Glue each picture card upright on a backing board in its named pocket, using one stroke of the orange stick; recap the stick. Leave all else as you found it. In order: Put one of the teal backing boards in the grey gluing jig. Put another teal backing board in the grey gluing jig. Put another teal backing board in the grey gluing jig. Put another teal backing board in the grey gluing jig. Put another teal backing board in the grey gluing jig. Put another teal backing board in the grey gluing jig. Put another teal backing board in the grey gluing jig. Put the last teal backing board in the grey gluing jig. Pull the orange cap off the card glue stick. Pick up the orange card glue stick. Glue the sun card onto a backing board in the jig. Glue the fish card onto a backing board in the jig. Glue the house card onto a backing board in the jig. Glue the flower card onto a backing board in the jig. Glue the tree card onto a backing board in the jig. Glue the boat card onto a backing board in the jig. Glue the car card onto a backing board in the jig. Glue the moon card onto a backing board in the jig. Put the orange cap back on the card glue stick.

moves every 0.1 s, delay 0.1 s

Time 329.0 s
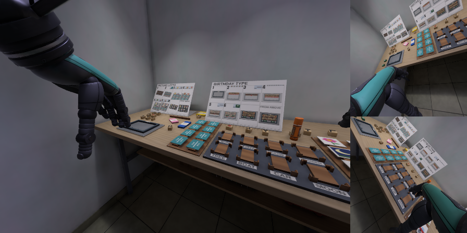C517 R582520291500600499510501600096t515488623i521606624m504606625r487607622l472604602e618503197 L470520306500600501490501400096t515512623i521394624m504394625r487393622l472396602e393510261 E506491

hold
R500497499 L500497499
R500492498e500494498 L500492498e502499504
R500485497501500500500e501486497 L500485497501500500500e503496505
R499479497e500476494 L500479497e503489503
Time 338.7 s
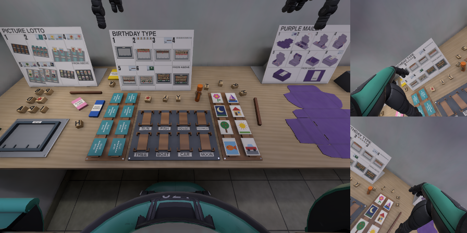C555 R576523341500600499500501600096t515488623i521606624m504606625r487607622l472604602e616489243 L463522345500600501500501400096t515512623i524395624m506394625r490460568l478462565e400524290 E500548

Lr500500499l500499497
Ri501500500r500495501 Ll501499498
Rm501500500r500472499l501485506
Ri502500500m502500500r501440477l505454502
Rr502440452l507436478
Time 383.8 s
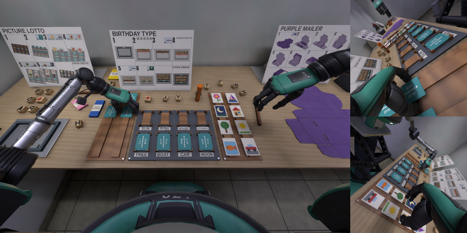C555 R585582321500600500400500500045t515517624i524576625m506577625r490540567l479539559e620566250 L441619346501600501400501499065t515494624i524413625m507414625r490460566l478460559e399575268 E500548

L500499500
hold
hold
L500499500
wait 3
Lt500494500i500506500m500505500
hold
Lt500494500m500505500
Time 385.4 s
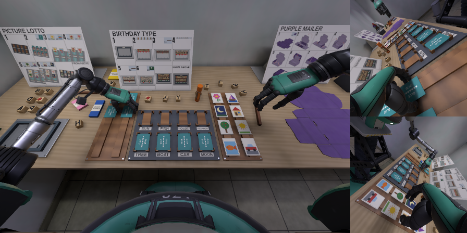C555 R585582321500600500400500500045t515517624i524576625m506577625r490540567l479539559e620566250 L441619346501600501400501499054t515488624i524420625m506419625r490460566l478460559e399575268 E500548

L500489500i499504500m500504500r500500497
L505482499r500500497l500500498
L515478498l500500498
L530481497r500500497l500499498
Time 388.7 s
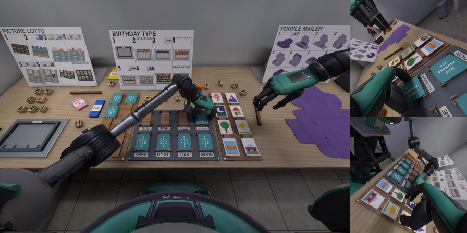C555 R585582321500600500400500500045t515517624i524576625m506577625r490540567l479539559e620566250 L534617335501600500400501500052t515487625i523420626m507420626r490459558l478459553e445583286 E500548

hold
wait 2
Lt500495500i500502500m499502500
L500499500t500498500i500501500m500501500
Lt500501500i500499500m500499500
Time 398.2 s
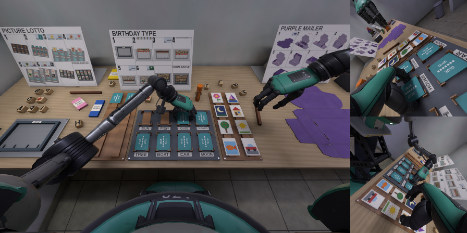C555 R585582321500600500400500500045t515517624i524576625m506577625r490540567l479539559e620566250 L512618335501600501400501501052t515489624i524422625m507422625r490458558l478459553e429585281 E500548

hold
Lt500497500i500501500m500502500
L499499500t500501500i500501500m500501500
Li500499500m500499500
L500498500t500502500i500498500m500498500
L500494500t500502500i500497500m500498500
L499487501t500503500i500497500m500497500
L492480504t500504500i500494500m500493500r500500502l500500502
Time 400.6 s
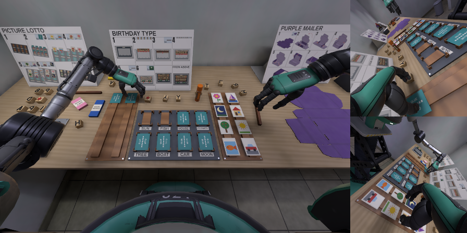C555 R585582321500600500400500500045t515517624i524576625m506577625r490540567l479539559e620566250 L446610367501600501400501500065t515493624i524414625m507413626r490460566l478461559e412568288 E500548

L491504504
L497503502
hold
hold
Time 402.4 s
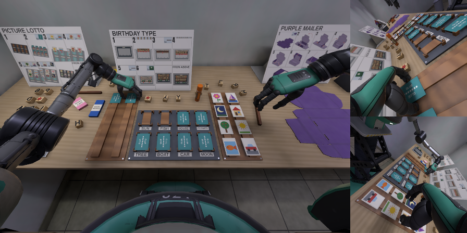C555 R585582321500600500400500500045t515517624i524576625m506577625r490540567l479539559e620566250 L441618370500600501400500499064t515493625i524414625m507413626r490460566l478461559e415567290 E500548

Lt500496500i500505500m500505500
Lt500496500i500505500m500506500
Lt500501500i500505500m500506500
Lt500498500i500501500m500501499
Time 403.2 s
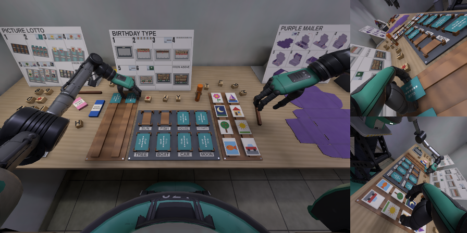C555 R585582321500600500400500500045t515517624i524576625m506577625r490540567l479539559e620566250 L441618369500600501400500499053t515488625i523421626m507421625r490460564l479461558e415567290 E500548

L513477491r500500497l500500498
L525481482l500500498e489507488
L537489473499500500500r500499497l500499498e489513483
L546497466
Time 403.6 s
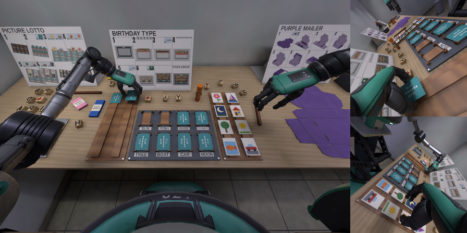C555 R585582321500600500400500500045t515517624i524576625m506577625r490540567l479539559e620566250 L446610366500600501400500499052t515488625i524421625m507421625r490460561l479461555e412568287 E500548

L549501464
L548500465i500503500r499499499l500499499
L548500465
L548499465
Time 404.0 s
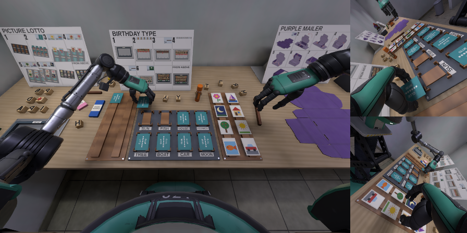C555 R585582321500600500400500500045t515517624i524576625m506577625r490540567l479539559e620566250 L465610353499600501400499499052t515488625i524421625m507421625r490459559l479459554e410575280 E500548

L549499465500501499500
L543501469
L535504475
L523506484
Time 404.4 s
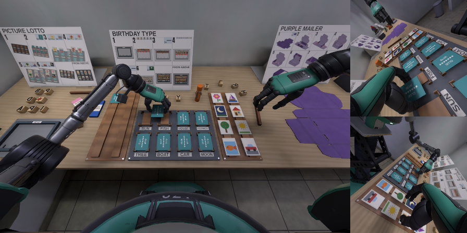C555 R585582321500600500400500500045t515517624i524576625m506577625r490540567l479539559e620566250 L483610339500600501400500500052t515488625i524421625m507421625r490459559l478459553e412581276 E500548

L512507491
L504506497
L500503500500500499500
hold
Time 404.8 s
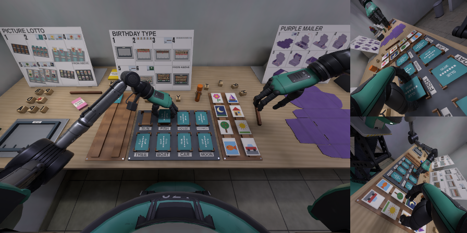C555 R585582321500600500400500500045t515517624i524576625m506577625r490540567l479539559e620566250 L490613335500600501400500500052t515488625i524421625m507421625r490459559l478459553e414583275 E500548

hold
L500500499
hold
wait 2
L499505501
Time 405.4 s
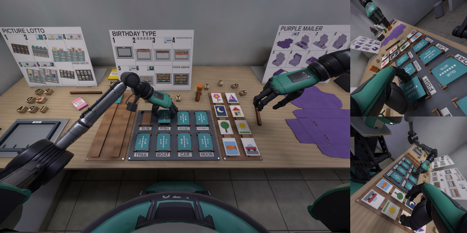C555 R585582321500600500400500500045t515517624i524576625m506577625r490540567l479539559e620566250 L490613335501600501400501500052t515488625i524421625m507421625r490459559l478459553e413583274 E500548

L499509501500499500500
L499511501
L500509500
L500507500
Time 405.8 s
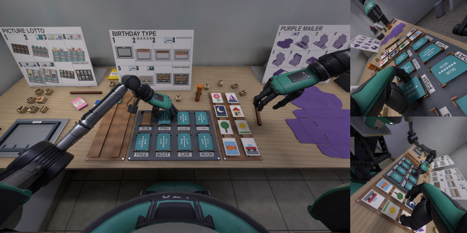C555 R585582321500600500400500500045t515517624i524576625m506577625r490540567l479539559e620566250 L489616335501600501400501499052t515488625i524421625m507421625r490459559l478459553e414584274 E500548

L500505500
hold
hold
hold
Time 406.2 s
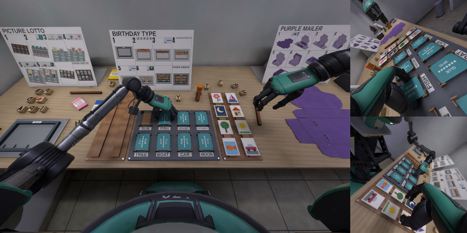C555 R585582321500600500400500500045t515517624i524576625m506577625r490540567l479539559e620566250 L489618335501600501400501499052t515488625i524421625m507420625r490459559l478459553e414584273 E500548

Lt501497500i500502500m500502500
L500499500t500501500i500501500m500501500
Li500499500m500499500
L500498500t500502500i500498500m500498500
L499494500t500502500i500497500m500497500
L498487500t500503500i500497500m500497500
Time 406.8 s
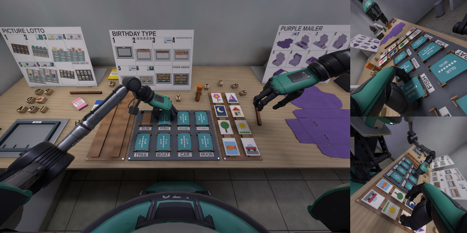C555 R585582321500600500400500500045t515517624i524576625m506577625r490540567l479539559e620566250 L489618335501600501400501499055t515490625i524420625m507419625r490459559l478459553e414584273 E500548

L492480503t500503500i500495500m500495500r500500502l500501502
L484477508r500502503l501502503
L470484515i500497500r501502504l500501502
L458493521r500502503l500500502
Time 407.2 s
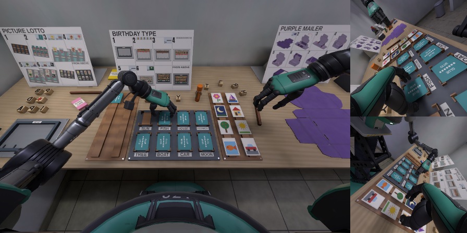C555 R585582321500600500400500500045t515517624i524576625m506577625r490540567l479539559e620566250 L486611336501600501400501499063t515493625i524415625m507414625r490459560l478460555e412582275 E500548

L451499524r500500502l500500502
L450500525r500500502
L451500525500501501500
L452500525r500500502l501500502
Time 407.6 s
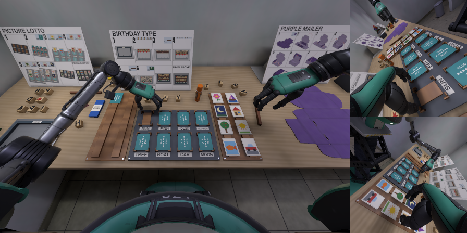C555 R585582321500600500400500500045t515517624i524576625m506577625r490540567l479539559e620566250 L469609345501600501400501499064t515493625i524414625m507414625r490461564l478460557e407578275 E500548

L452500524
L451500524r500499501
L450500525r500499501l500501501
L451500525
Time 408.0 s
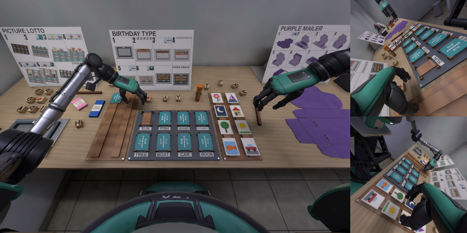C555 R585582321500600500400500500045t515517624i524576625m506577625r490540567l479539559e620566250 L449609355501600501400501499064t515493625i524414625m507414625r490461566l479460559e405573278 E500548

L452500524
L453500524
L460500521
L470501516
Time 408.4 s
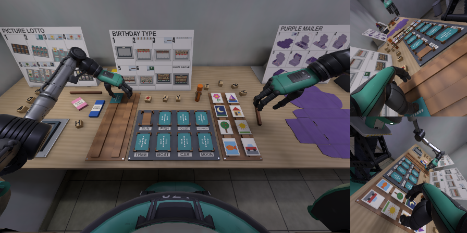C555 R585582321500600500400500500045t515517624i524576625m506577625r490540567l479539559e620566250 L430609365501600501400501499064t515493625i524414625m507414625r490460566l478461560e407565286 E500548

L482503509
L491504504
L497503501
L499501501
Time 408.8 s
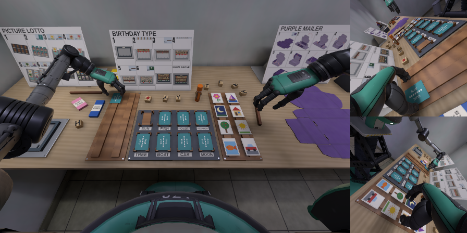C555 R585582321500600500400500500045t515517624i524576625m506577625r490540567l479539559e620566250 L421611369501600500400501499064t515493625i524414625m507414625r490460566l478461560e411559292 E500548

hold
hold
hold
L500504500
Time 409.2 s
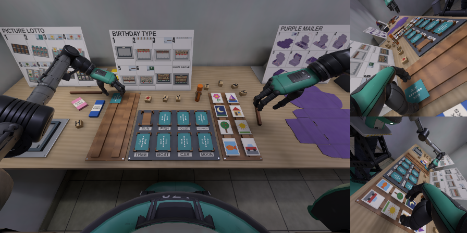C555 R585582321500600500400500500045t515517624i524576625m506577625r490540567l479539559e620566250 L420611369500600501400500500064t515493625i524414625m507414625r490460566l478461560e411559292 E500548

L500509500
L500512500
L500512500
L500511500
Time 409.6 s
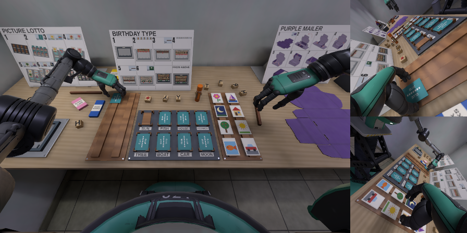C555 R585582321500600500400500500045t515517624i524576625m506577625r490540567l479539559e620566250 L420614369500600501400500499064t515493625i524414625m507414625r490460566l478461560e412559292 E500548

L500509500
L500506500
L500504500
hold
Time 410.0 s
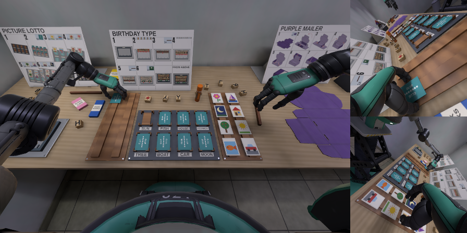C555 R585582321500600500400500500045t515517624i524576625m506577625r490540567l479539559e620566250 L421618370500600501400500499064t515493625i524414625m507414625r490460566l478461560e414559293 E500548

hold
hold
Lt500497499i500505500m499505500
hold
Lt500496500i500505500m500505500
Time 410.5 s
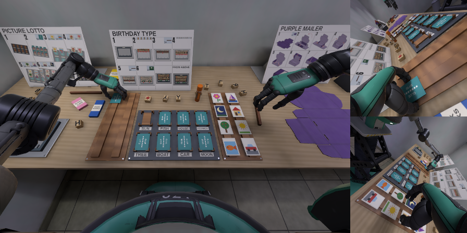C555 R585582321500600500400500500045t515517624i524576625m506577625r490540567l479539559e620566250 L421618370500600501400500499061t515492624i524416625m506416625r490460566l478461560e414559293 E500548

Lt500495500i500505500m500505500
Lt500495500i500505500m500505500
Lt500501500i500505500m500505500
Lt500497500i499501500m500501500r500500499
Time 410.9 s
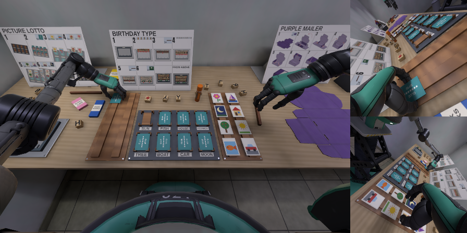C555 R585582321500600500400500500045t515517624i524576625m506577625r490540567l479539559e620566250 L421618370500600501400500499053t515489624i524421625m506421625r490460566l478461560e414559293 E500548

Lt500492500i499501500m500501500r500500497l501499498
L500496500
L500490499t501491500i500503500m500503500r500500497l501500497
L504482497t501493500i500504500m500504499r500500497l500500497
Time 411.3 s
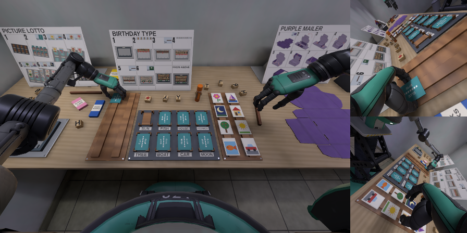C555 R585582321500600500400500500045t515517624i524576625m506577625r490540567l479539559e620566250 L421617370500600501400500500053t515488625i523420625m506420626r490460564l479460558e414559293 E500548

L511478491r500500497
L523481482t500494499r500500497l500500498
L536489472t500493499r500499498l500499498e478523470
L544496466e481523469
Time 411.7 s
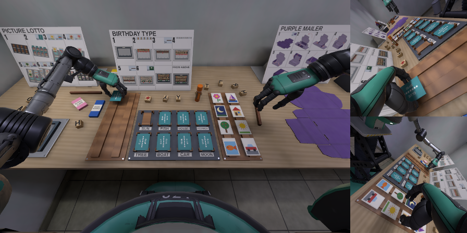C555 R585582321500600500400500500045t515517624i524576625m506577625r490540567l479539559e620566250 L427610365500600501400500499052t515488625i524421626m506421625r490460560l479461555e408564287 E500548

L548499464e486520471
L548500464499500499500r499499499l500499499e490518475
L548500464
L547501465
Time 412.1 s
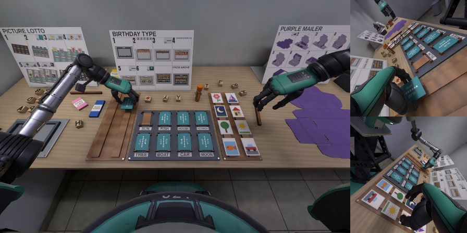C555 R585583321500600500400500500045t515517624i524576625m506577625r490540567l479539559e620566250 L445609351499600501400499499052t515488624i524421626m506421625r490459559l478459553e402572275 E500548

L547500465
L542501468
L534503474
L522506484
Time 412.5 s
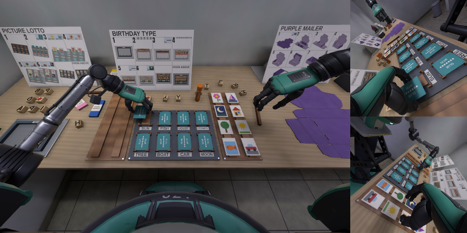C555 R585582321500600500400500500045t515517624i524576625m506577625r490540567l479539559e620566250 L463610338499600501400499499052t515488624i524421626m506421625r490458559l478459553e400577269 E500548

L511508492
L504507497
hold
L500500500500501499500
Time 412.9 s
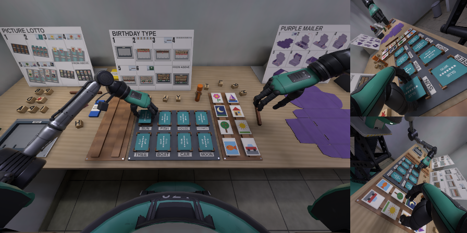C555 R585582321500600500400500500045t515517624i524576625m506577625r490540567l479539559e620566250 L467613334500600500400500499052t515488624i524421626m506421625r490458559l478459553e401579267 E500548

hold
hold
hold
L499505502
L499510503
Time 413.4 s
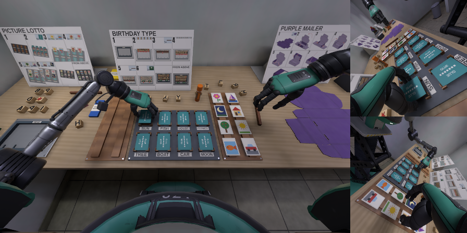C555 R585582321500600500400500500045t515517624i524576625m506577625r490540567l479539559e620566250 L467613334501600500400501500052t515488624i524421626m506421625r490458559l478459553e401579267 E500548

L500512502
L500510501
L500507500
L500504500
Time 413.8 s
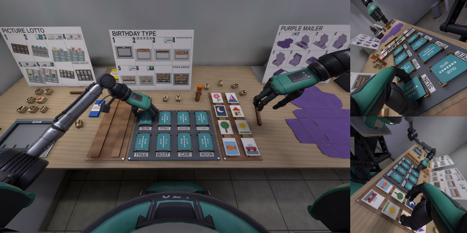C555 R585582321500600500400500500045t515517624i524576625m506577625r490540567l479539559e620566250 L467617335501600500400501500052t515488624i524421626m506421625r490458559l478459553e402580267 E500548

L500502500
hold
hold
hold
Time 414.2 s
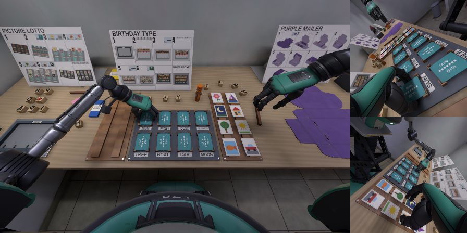C555 R585582321500600500400500500045t515517624i524576625m506577625r490540567l479539559e620566250 L467618335501600500400501500052t515488624i524421626m506421625r490458559l478459553e402580267 E500548

R495500504500501500500e503494502 Lt500496500i500502500m500502500
R490500509500502500500e504490505 L499498500t500499500i500501500m500501500
R483501515500503500500e500494511 Lt500501500i500499500m500499500
R479501519500504500500 L500498500t500502500i500498500m500498500
R476502521500505500500 L500494500t500502500i500497500m500497500
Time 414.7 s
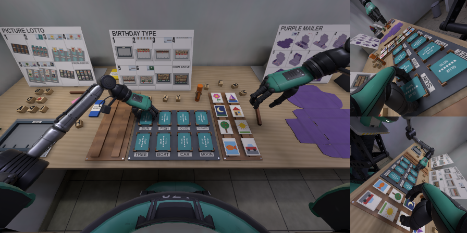C555 R582583325500600500400500503045t515517624i524576625m506577625r490540567l479539559e620564252 L467617335501600501400501500054t515489624i524420626m506420626r490458559l478459553e402580267 E500548

R476501521501505500500 L500486500t500503500i500497500m500497500
R476501521501505500500 L499474500499499498500t500504500i500494500m500494500r500500502l500501502
R476501521501505501500 L499466500498498496500t500503500r501502503l501502503
R475501521501505501500 L498467501495495491500r501502504l500501502
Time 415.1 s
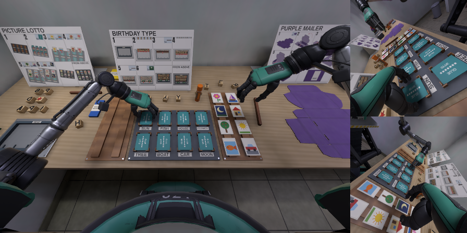C555 R572583333501600500400501509045t515517624i524576625m506577625r490540567l479539559e616566260 L467612335502600500400502500061t515492624i524416626m506416626r490458559l478459553e402579267 E500548

R475502521501504500500 L498474502493493486500r500502503l500500502
R476501521500504500500 L497480501491492483500r500500502l500500502
R476501521500505500500 L497482501492492482500r500500502
R476501521501505500500 L497483502492492483500r500500502l500500502
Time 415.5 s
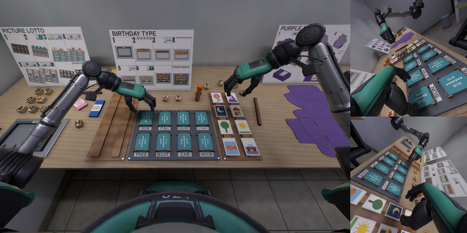C555 R562584341500600500401500515045t515517624i524576625m506577625r490540567l479539559e610568269 L467601335518598493402518491066t515494624i524413626m506413626r490461563l478460557e400578267 E500548

R476502521501505500500 L497484501492492483500r500500502l500500502
R476501521501505500500 L497484501492493483500
R476501521501504500500 L497484501492493483500r500499501l501501501
R476501521501504500500 L497484501492492483500
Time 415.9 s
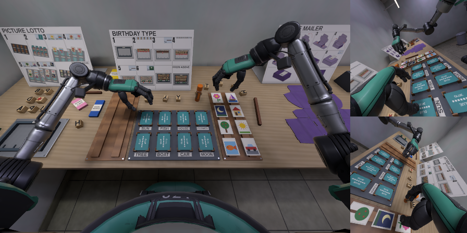C555 R553585350500600500402500522045t515517624i524576625m506577625r490540567l479539559e603569277 L466594336542590486410539478066t515494624i524413626m506413626r490461565l478460559e400581263 E500548

R476501521500505500500 L497484501491492483500
R476501521500505500500 L498484500491492483500
R476502520501505500500 L498484500492492483500
R476502521501505500500 L498484500492492483500
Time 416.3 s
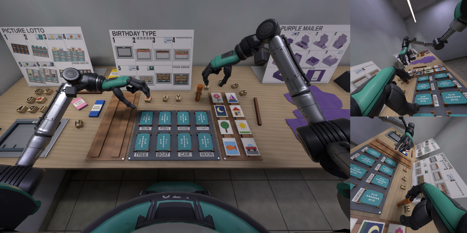C555 R543586359501600500404501528045t515517624i524576625m506577625r490540567l479539559e595569284 L466587336563575482425555463066t515494624i524413626m506413626r490460566l479461559e402584259 E500548

R477503520501504500500 L498484500492492483500
R481505516501503500500 L498484500492492483500
R487508511501503500500 L498485500492492483500
R493507506 L499485500492493483500
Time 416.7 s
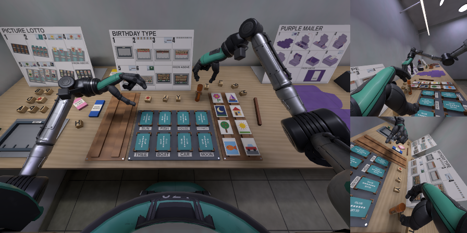C555 R534587366501600500406501533045t515517624i524576625m506577625r490540567l479539559e588567290 L466580336581556483444565449066t515494624i524413626m506413626r490460566l479461559e404588254 E500548

R497505502 L499485499492493483500
L499484499492492483500e508509484
R500501500 L499484499492492483500
L499485499492492483500
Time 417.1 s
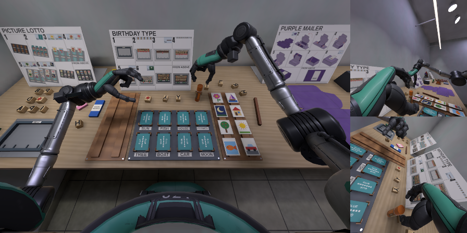C555 R532589368501600501406501535045t515517624i524576625m506577625r490540567l479539559e586568290 L466573336593534487466570437066t515494624i524413626m506413626r490460566l479461559e408593248 E500548

L499486499492492483500
L500487500493493485500
L500488500494494487500
L500491500495496490500
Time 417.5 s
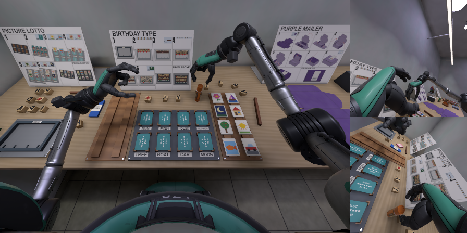C555 R532590368501600501406500535045t515517624i524576625m506577625r490540567l479539559e586568290 L466566336599511495489567427066t515494624i524413626m506413626r490460566l479461559e413597241 E500548

L499494499497497493500
L500496499499498496500
hold
hold
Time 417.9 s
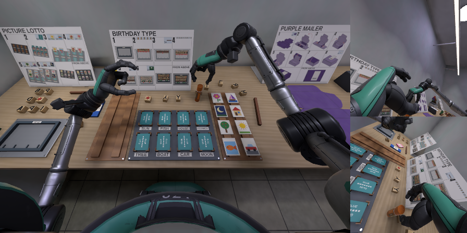C555 R532590368501600501406500535045t515517624i524576625m506577625r490540567l479539559e586568290 L466563336600500499499565424066t515494624i524413626m506413626r490460566l479461559e416598238 E500548

hold
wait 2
L501500500
hold
hold
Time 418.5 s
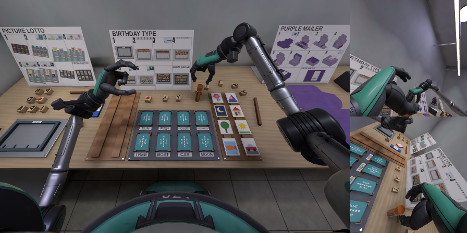C555 R532590368501600501406500535045t515517624i524576625m506577625r490540567l479539559e586568290 L466563337600500500500565424066t515494624i524413626m506413626r490460566l479461559e417599238 E500548

hold
R501504500499500501500t500503500i500499500m500499500r500500499
R501510500499499501500t500508499i500496500m500497500r500500498l500500499
R502515500t500503500i500499500m500499500r500500499l500500501
R501516500499499500500t500508499i500496500m500496500r500500499l500500499
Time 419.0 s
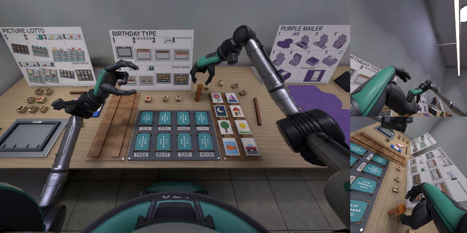C555 R533592368500600500406500534038t515521624i524574625m506575625r490540565l479539559e586569290 L466563337600500500500565424066t515494624i524413626m506413626r490460566l479461559e417599238 E500548

R501516500t500497500i500501500m500500501r500500501l500500501
R500515500m500500501
R501513500m500501500
R500511500
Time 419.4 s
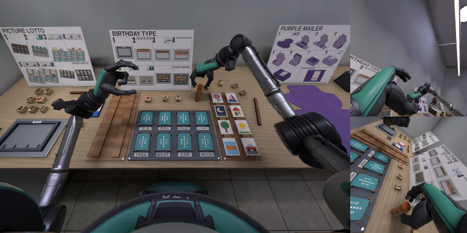C555 R533598368500600499406500534039t515521624i524574625m506574626r490540566l478539560e586570289 L466563337600500500500565424066t515494624i524413626m506413626r490460566l479461559e417599238 E500548

R500508500
R500505500
hold
hold
